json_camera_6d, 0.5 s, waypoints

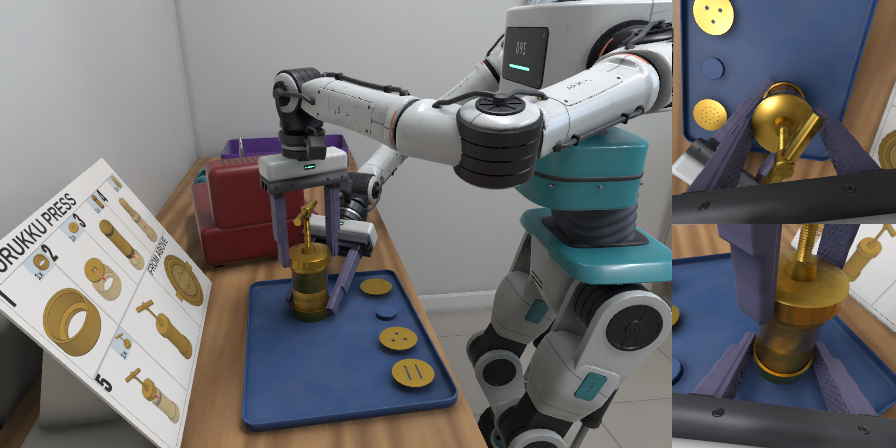R -42 133 823, -35 79 -51, -90 -14 41, 69. L -45 47 787, 3 92 39, -90 19 -39, 74. Base. Camera 461, -3 -92 -38
{"right": {"position": [-0.042, 0.133, 0.823], "rotation": [-0.257, -0.599, -0.758, -0.901, -0.136, 0.412], "gripper": 0.069}, "left": {"position": [-0.045, 0.047, 0.787], "rotation": [0.435, 0.336, -0.835, -0.900, 0.191, -0.392], "gripper": 0.074}, "base": [0.000, 0.000, 0.000]}

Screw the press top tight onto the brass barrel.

{"right": {"position": [-0.042, 0.133, 0.823], "rotation": [-0.255, -0.597, -0.761, -0.902, -0.138, 0.410], "gripper": 0.059}, "left": {"position": [-0.045, 0.049, 0.788], "rotation": [-0.594, 0.325, -0.736, -0.804, -0.200, 0.560], "gripper": 0.068}, "base": [0.000, 0.000, 0.000]}
